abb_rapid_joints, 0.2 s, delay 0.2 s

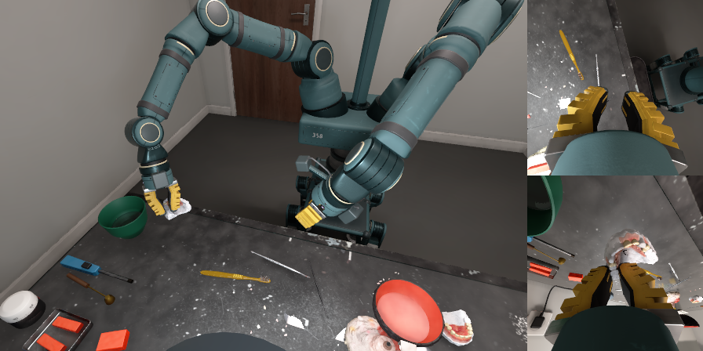R joints 39 47 15 77 -11 39 -76, 632 -439 132, 31 23 -92, -74 66 -8, 7. L joints -17 58 -2 76 14 55 76, 598 -80 190, -18 -45 -87, -92 39 -1, 23. Torso joints 113. Camera 993 -53 618, -73 -24 -64, -30 95 -2
T_ROB_R: MoveAbsJ [38.9,47.4,14.6,76.5,-10.5,38.9,-75.8], vmax, fine, tool0;
T_ROB_R: g_MoveTo 6.9;
T_ROB_L: MoveAbsJ [-17.3,58.2,-2.0,75.8,14.0,54.9,75.9], vmax, fine, tool0;
T_ROB_L: g_MoveTo 22.6;
Set_torso [112.6];

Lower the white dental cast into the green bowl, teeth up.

T_ROB_R: MoveAbsJ [44.1,45.8,13.9,70.9,-7.3,32.2,-72.7], vmax, fine, tool0;
T_ROB_R: g_MoveTo 1.7;
T_ROB_L: g_MoveTo 21.0;
